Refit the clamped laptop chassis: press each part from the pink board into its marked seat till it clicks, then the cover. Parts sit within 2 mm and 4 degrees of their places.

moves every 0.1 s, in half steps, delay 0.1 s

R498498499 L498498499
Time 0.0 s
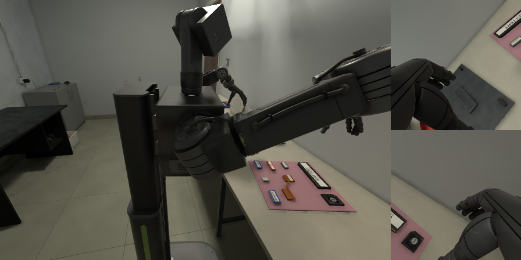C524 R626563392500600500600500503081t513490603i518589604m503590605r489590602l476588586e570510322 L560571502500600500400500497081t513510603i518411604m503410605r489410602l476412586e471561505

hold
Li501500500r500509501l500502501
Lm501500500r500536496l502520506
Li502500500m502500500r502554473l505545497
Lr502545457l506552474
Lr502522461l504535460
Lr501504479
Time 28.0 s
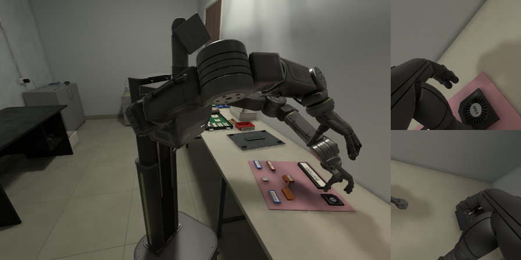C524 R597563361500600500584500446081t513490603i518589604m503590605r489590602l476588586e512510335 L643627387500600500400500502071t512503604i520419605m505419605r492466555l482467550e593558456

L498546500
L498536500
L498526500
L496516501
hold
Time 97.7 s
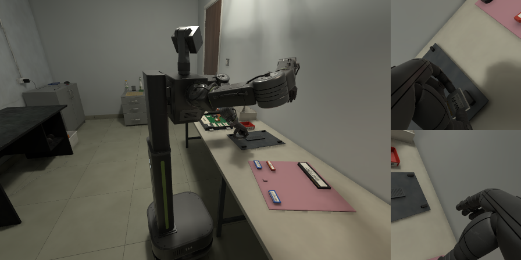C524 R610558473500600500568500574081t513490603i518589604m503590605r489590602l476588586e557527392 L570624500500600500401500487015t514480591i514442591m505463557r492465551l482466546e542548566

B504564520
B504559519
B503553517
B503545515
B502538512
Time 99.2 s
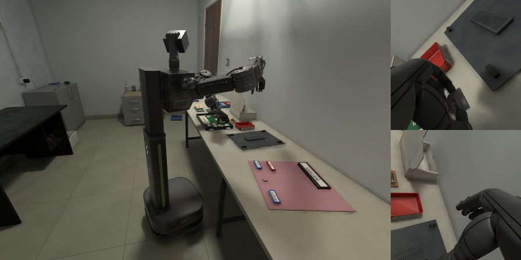C524 R595558531500600500559500580081t513490603i518589604m503590605r489590602l476588586e551527445 L552624554500600500403500477015t514480591i514442591m505463557r492465551l482466546e518548616

hold
L492498525500514500500
L485498555500530500500
L473500599500554500500e430480626
L464500630500570500500e396474655
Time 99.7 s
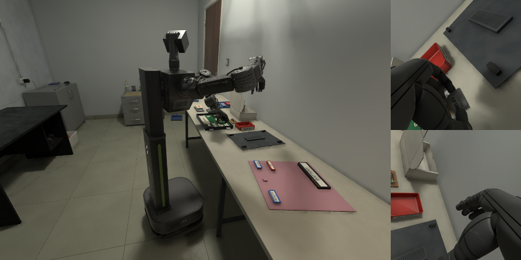C524 R595558531500600500559500580081t513490603i518589604m503590605r489590602l476588586e551527445 L551624558500600500401500486015t514480591i514442591m505463557r492465551l482466546e514546625

L459500650500582500500e372456657
L456498657500588500500e356450641
L454498658500590502500e359442611
L455498651499586502500e385426570
L468496621498568499500e433416527
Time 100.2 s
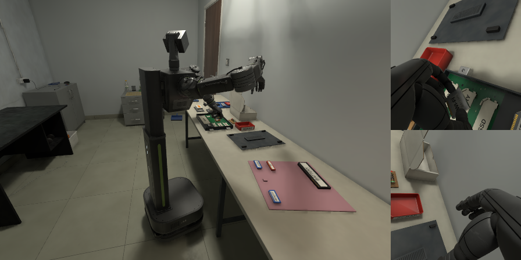C524 R595558531500600500559500580081t513490603i518589604m503590605r489590602l476588586e551527445 L543625588499600501410499543015t514480591i514442591m505463557r492465551l482466546e487537652

L478494588498548499500e469428501
L489494563500532498500e483456498
L492498549502524500500e481486507
L494498543500522498500e468518520
L489498540500524500500e447552536
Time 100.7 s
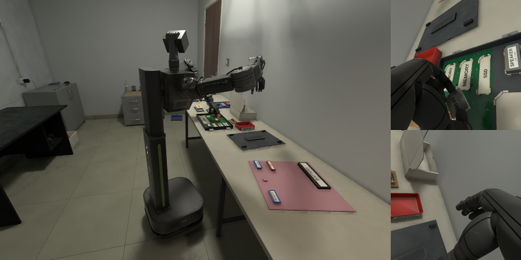C524 R595558531500600500559500580081t513490603i518589604m503590605r489590602l476588586e551527445 L539624605500600500427500568015t514480591i514442591m505463557r492465551l482466546e480529655

L487498538500526500500e432574543
L481498556500534500500e416594545
L474500595500552500500
L466508628500570500500
L461520642498578500500
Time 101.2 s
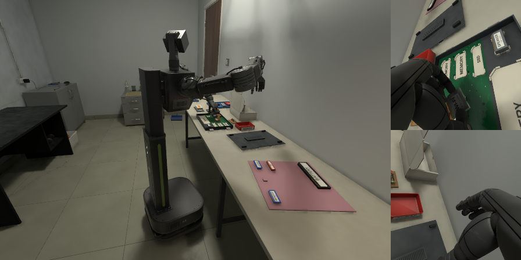C524 R595558531500600500559500580081t513490603i518589604m503590605r489590602l476588586e551527445 L536624617499600501445499584015t514480591i514442591m505463557r492465551l482466546e465546663

L466534620498570499500
L477552576498546499500e513540495
L488554536e519528493
L495538512
hold
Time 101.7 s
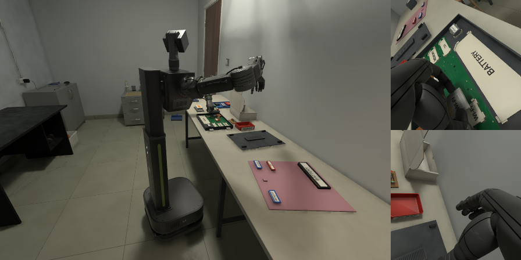C524 R595558532500600500559500580081t513490603i518589604m503590605r489590602l476588586e551527445 L531633636500600499478501598015t514480591i514442591m505463557r492465551l482466546e464554662

L498506499502502500500
hold
hold
hold
L499502502
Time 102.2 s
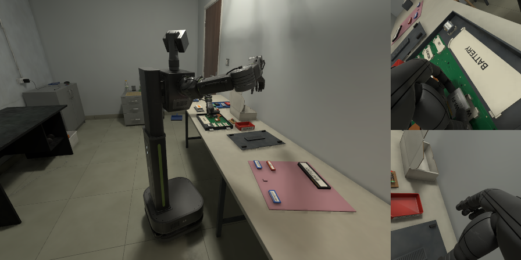C524 R595558532500600500559500580081t513490603i518589604m503590605r489590602l476588586e551527445 L531634636500600500480500598015t514480591i514442591m505463557r492465551l482466546e465554662

L499504506
L499508506
L499510504
L500512502
L500512500
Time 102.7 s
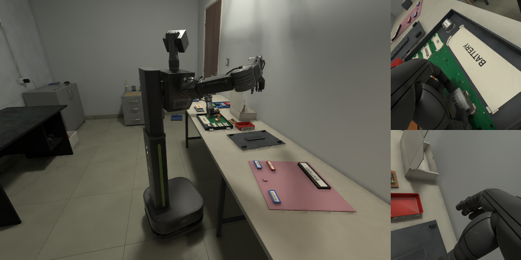C524 R595558532500600500559500580081t513490603i518589604m503590605r489590602l476588586e551527445 L531636637500600500480500598015t514480591i514442591m505463557r492465551l482466546e465556662

L500514500
L498514499
L498514499
L498512499
L498498499
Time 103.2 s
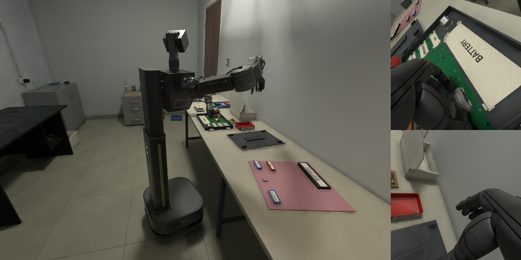C524 R595558531500600500559500580081t513490603i518589604m503590605r489590602l476588586e551527445 L531638637500600500480500598015t514480590i514442591m505463557r492465551l482466546e466557662

L498494500
hold
hold
hold
hold
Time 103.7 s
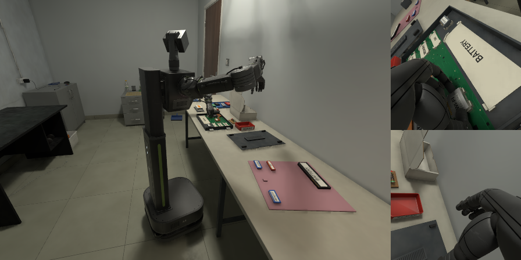C524 R595558532500600500559500580081t513490603i518589604m503590605r489590602l476588586e551527445 L531638637500600500480500598015t514480590i514442591m505463557r492465551l482466546e466557662

Lt499499499i500503500
Li500501500
Lt500501500i500499500
Lt500502500
Lt500503500i500498499
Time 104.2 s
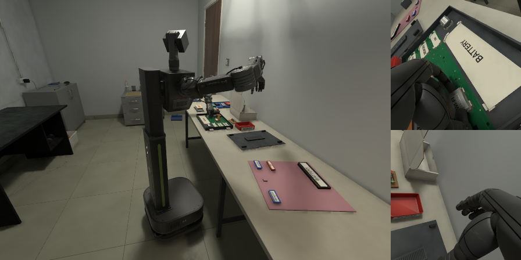C524 R595558531500600500559500580081t513490603i518589604m503590605r489590602l476588586e551527445 L531638637500600500479500598016t514481590i514441592m505463557r492465551l482466546e466557662

Lt500503500i500497500
Lt500503500
Li500497500m500500502r500500502l500500501
Lm500500504r500501502
L498488499r500501503
L498478499m500500503l500500501
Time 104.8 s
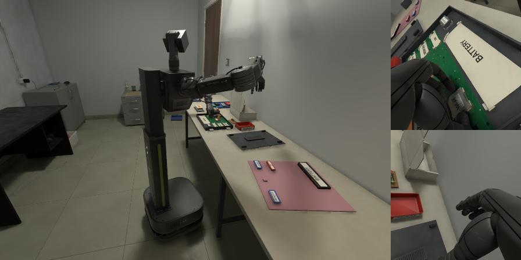C524 R595558532500600500559500580081t513490603i518589604m503590605r489590602l476588586e551527445 L531638637500600500480500598022t514485590i514437591m505463560r492466553l482466547e466557662

L498478499r500500502l500500501
Ll500500501
L498494500500500502500t499500500r500500501l500500501
Ll500500501
hold
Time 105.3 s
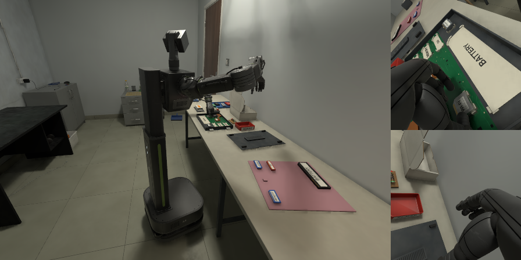C524 R595558532500600500559500580081t513490603i518589604m503590605r489590602l476588586e551527445 L531635637500600500480500598022t514485590i514437591m505463562r492466555l482466549e465556662

Ll500501501
hold
hold
L499498496
hold
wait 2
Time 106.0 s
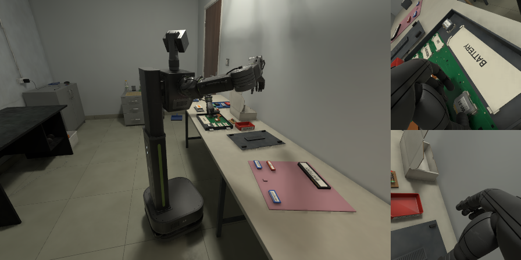C524 R595558532500600500559500580081t513490603i518589604m503590605r489590602l476588586e551527445 L531635637499600500480500598022t513485590i514437591m505463562r492466555l482467550e465555662

hold
Lt501496500i500505500
L498500500500500498500t501490500i501510500
L499500502t501489500i501511500
Lt500498499i500502499
L498500500t501492497i502508496m500500498r500500499l501500499
L498504500t500503500i500502500m500500501r500500501l501500500
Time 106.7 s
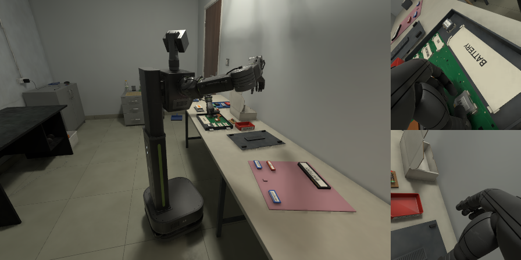C524 R595558532500600500559500580081t513490603i518589604m503590605r489590602l476588586e551527445 L532635637500600500480500598009t514476590i515446591m505463562r492466555l482467550e465556662

L498510499t500500501m500500501
L498512499t500500502r500500501
L498514499
L498514500t501492497i502508497m500500499r500500499l500500499
L500514500t500499500i500500501m499500500l500500501
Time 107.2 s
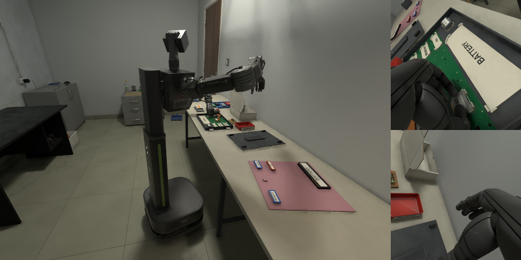C524 R595558532500600500559500580081t513490603i518589604m503590605r489590602l476588586e551527445 L531637637500600500479500598006t514474591i515448591m505464563r492466556l482467550e465557662

L500514500m499500500
L498514499m500500501l500500501
L498518499i499494502
L498522500t500503502i498493503r500500501
L498526500
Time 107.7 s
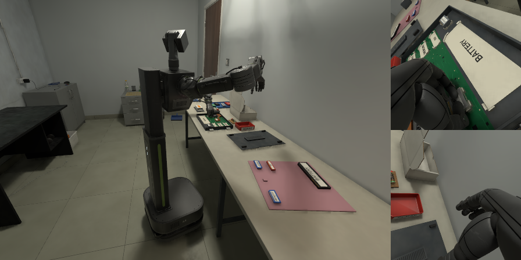C524 R594558531500600500559500580081t513490603i518589604m503590605r489590602l476588586e551527445 L531639637500600500480500598000t515471589i516453589m505464563r492466555l482467550e466558661

L498528500t500504504i498492505
L500532500i498491506
L500536500t500505505i497490506
L498542500t500505506i497489507
L500502502i496488508
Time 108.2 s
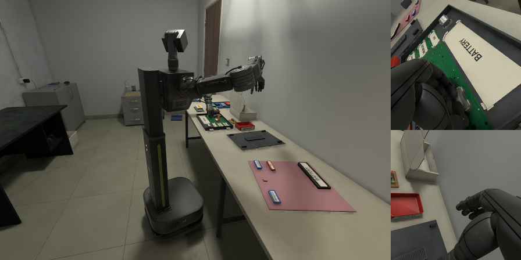C524 R594557531500600500559500580081t513490603i518589604m503590605r489590602l476588586e551526445 L531639637501600500479500598001t515471587i516452587m505464563r492466556l482467550e466559661

L503504503t499506507i496486509
Lt500507508i496486509
Li496486507
Lt498508506
Li497487506
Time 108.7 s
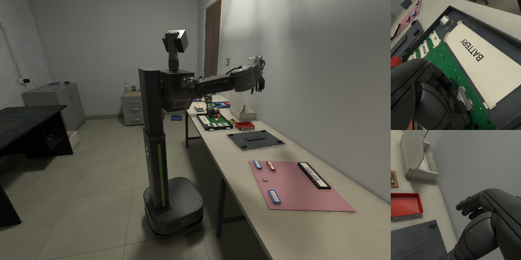C524 R595558531500600500559500580081t513490603i518589604m503590605r489590602l476588586e551527445 L532638637500600500480500598001t516470591i515449591m505464563r492466556l482467550e466558661

L500502500t497510504
L500480500
L500468500t497510503i497488505
L498470499t498505501
L496480499500500498500t501496497i501505497
